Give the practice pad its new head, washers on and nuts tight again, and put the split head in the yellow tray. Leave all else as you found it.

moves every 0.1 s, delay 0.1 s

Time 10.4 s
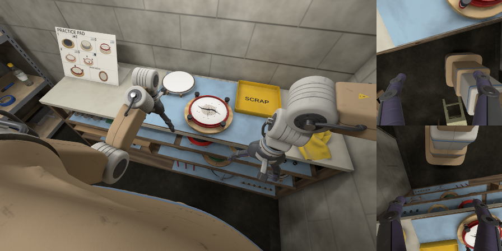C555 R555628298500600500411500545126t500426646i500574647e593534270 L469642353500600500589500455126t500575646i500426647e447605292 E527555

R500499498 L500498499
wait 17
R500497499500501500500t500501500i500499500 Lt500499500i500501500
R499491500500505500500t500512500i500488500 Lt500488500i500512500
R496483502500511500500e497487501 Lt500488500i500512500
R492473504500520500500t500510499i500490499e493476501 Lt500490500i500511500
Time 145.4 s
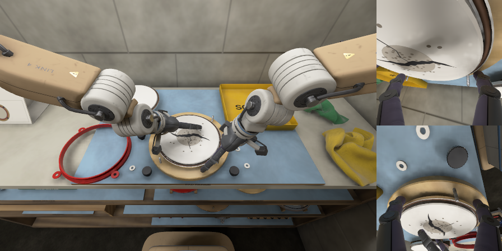C549 R524609320471594518446500416126t500426646i500574646e592518299 L494606344534573559407519531126t500575646i500426646e424522303 E500549

L499499498
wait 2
L500499499
hold
R501499500
hold
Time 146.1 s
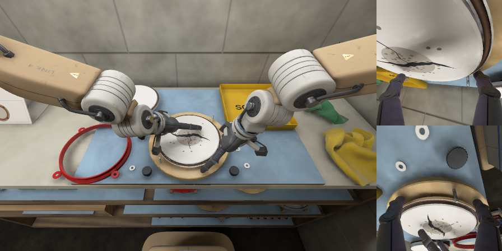C549 R524609320471594518446500416126t500426646i500574646e592518299 L494606344534573559407519531126t500575646i500426646e424523303 E500549

R500499499
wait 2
R498498500t500505500i500494501 L502499498
R496498501 L504499496
R495499501t500504500i500495500 L506499495t500499501
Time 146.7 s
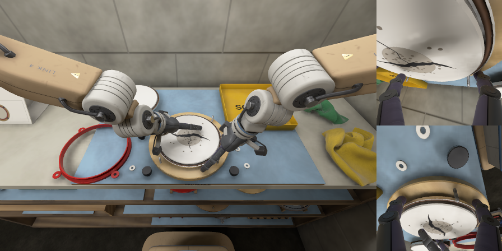C549 R524609320471594518446500416125t500429647i500571647e592518299 L494606344534573559407519531126t500575645i500426646e424523303 E500549

R495499501i500498501 L507499494
R496499502t500504502i500494502 L506498495
R496499502 L505498495t500496502
L505499496t500494502
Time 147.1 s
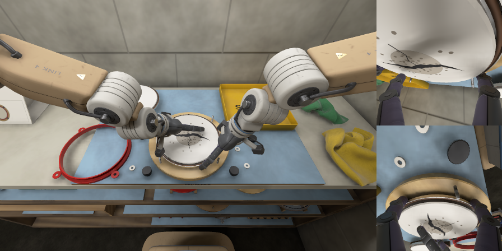C549 R523609321472594518446500416123t500430647i500569647e590519300 L496606342534573559407518531126t500579644i500426646e426523304 E500549

Rt500503501 Lt500492503
Lt500489504
Lt500488505
R496498501 L502497497t500487505
R496496501 L503495496t500486505e502496499
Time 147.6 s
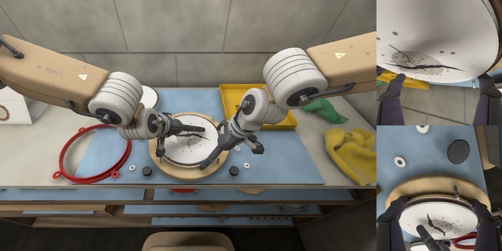C549 R522609321472594518446500416123t500430647i500569647e590519300 L497606342534573559407518531126t500580644i500426646e427523304 E500549

R496492502 L503492496t500486505e503494499
R497488501 L504488496t500485505e501492498
R496484501 L504485496t500485506
R496484501 L504485496t500485506
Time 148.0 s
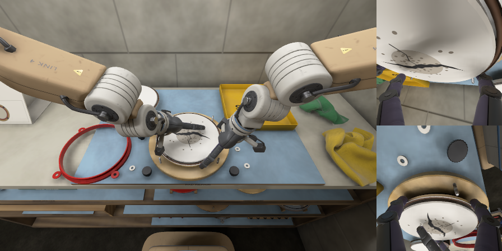C549 R523607321472594518446500416123t500430647i500569647e590517299 L496603342534573559407518531126t500578644i500426646e427520303 E500549

R495483502 L503484497t500484506
R495482504501501501500 L504483500
R495482509 L504483505500501499500t500483505
R493488520501502501500e491494500 L502489516499502499500
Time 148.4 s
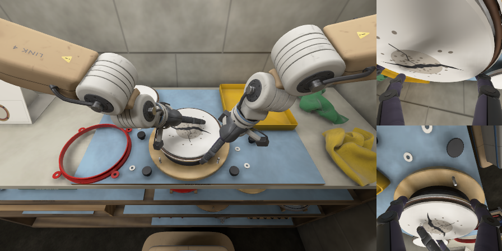C549 R523601322472594518445500416123t500429647i500569647e591513298 L496597343534573559407518531126t500577645i500426646e426516302 E500549

R490493531501504501500 L501494528499503499500t500483505
R488496539501505501500 L501498537499505498500e494509502
R488497543501505501500 L501498542500505498500t500483505
R488496543502505501500 L501497542500505498500
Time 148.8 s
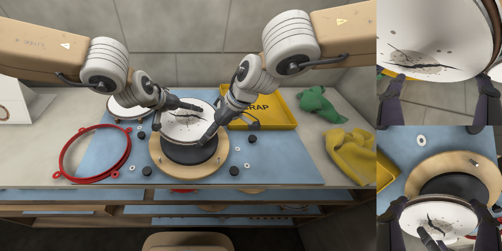C549 R520599335473595519441499420123t500429647i500569647e586512299 L495595358537573557409518536126t500576645i500426646e423517302 E500549

R489496541502506501500 L502497539500505499500t500483505
R489497539502505501500 L502497536500505499500
R490497536502504501500 L502497533500505498500t500483505
R491496531502504501500 L503498527500504498500
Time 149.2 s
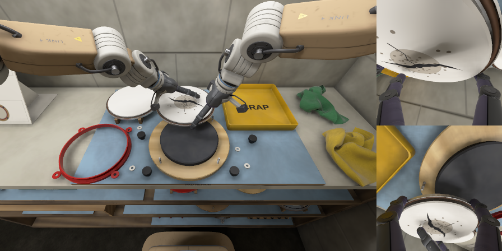C549 R517599351475595521435499424123t500429646i500569647e576516301 L494595376541574554411518543126t500575646i500426646e425523303 E500549

R492496527502504501500 L503498523500503499500
R493497522502503501500 L504498517500503499500t500483505
R493497519502502501500 L505498513t500483506
R494497515502502501500 L505498509500501499500
